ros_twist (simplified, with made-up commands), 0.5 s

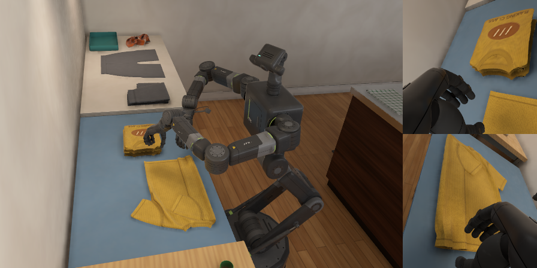R 363 -167 94, 0 0 -100, 41 91 0, 39, tips 15 20 125, 21 74 126, 4 74 125, -12 74 122, -27 76 109. L 532 -87 173, -1 1 -100, -67 74 1, 39, tips 15 -20 125, 21 -73 125, 4 -74 125, -12 -74 122, -28 -76 110. Base. Camera 720 1297 1153, -24 -80 -55, -97 24 6

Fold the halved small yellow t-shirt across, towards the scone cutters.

right_twist: {linear: {x: -0.003, y: 0.010, z: -0.001}, angular: {x: 0.00, y: 0.00, z: 0.11}}
right_gripper: {position: 0.039}
right_thumb: {thumb_x: 0.000, thumb_y: 0.000, thumb_z: 0.000}
right_index: {index_x: 0.000, index_y: 0.000, index_z: 0.000}
right_middle: {middle_x: 0.000, middle_y: 0.000, middle_z: 0.000}
right_ring: {ring_x: 0.000, ring_y: 0.000, ring_z: 0.000}
right_little: {little_x: 0.000, little_y: 0.000, little_z: 0.000}
left_twist: {linear: {x: 0.013, y: -0.029, z: 0.006}, angular: {x: 0.00, y: 0.01, z: -0.07}}
left_gripper: {position: 0.039}
left_thumb: {thumb_x: 0.000, thumb_y: 0.000, thumb_z: 0.000}
left_index: {index_x: 0.000, index_y: 0.000, index_z: 0.000}
left_middle: {middle_x: 0.000, middle_y: 0.000, middle_z: 0.000}
left_ring: {ring_x: 0.000, ring_y: 0.000, ring_z: 0.000}
left_little: {little_x: 0.000, little_y: 0.000, little_z: 0.000}
cmd_vel: {linear: {x: 0.000, y: 0.000}, angular: {z: 0.000}}
